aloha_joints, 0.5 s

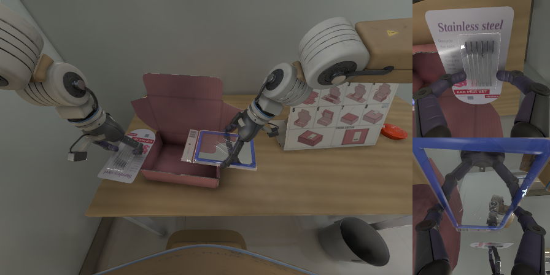R joints 114 25 -102 112 -54 14 11, 372 -58 148, 5 42 -91, -99 13 0, 119, tips 0 -72 146, 0 64 147. L joints 131 37 -115 128 -69 16 79, 351 241 152, 14 -2 -99, 17 98 0, 47, tips 0 32 131, 0 -31 132. Torso joints 438. Base. Head 0 49. Camera 105 0 503, 65 0 -76, 0 -100 0
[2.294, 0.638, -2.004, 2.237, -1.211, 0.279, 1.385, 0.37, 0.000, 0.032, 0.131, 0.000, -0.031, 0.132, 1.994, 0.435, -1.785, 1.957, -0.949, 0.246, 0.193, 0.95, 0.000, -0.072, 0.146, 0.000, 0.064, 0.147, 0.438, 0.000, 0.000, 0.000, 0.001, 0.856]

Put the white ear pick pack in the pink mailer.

[2.295, 0.640, -2.003, 2.237, -1.211, 0.282, 1.384, 0.25, 0.000, 0.023, 0.128, 0.000, -0.017, 0.127, 1.930, 0.060, -1.792, 1.627, -0.906, 0.221, 0.244, 0.83, 0.000, -0.055, 0.151, 0.000, 0.033, 0.149, 0.437, 0.000, 0.000, 0.000, 0.002, 0.856]
